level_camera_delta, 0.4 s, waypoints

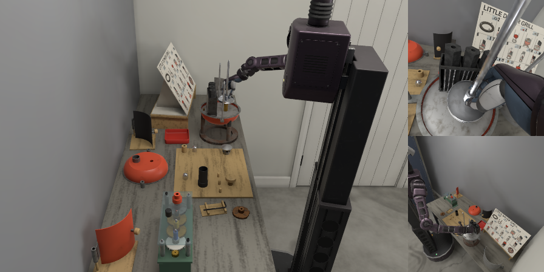R 133 753 1614, -18 93 -32, -88 -1 47, 12, tips 13 24 105, 20 50 105, 5 47 105, -9 36 47, -18 35 43. Base. Camera 983, 1 52 85, 100 -3 0

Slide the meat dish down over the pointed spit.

R499507500500500500488t502511497i499492497m500497499r500500500l500500500 B500500500
